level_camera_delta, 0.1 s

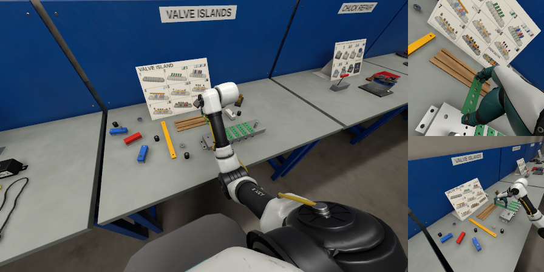R 27 448 521, 0 100 2, -38 -2 92, 80, tips 15 1 125, 24 95 126, 7 96 126, -10 42 56, -22 41 51. Base. Head -23 46. Camera 571, 1 74 67, 100 -2 0

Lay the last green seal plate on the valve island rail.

R551515476499500500485t500508501i500495501m500497500r500500500l501499501 B500500500
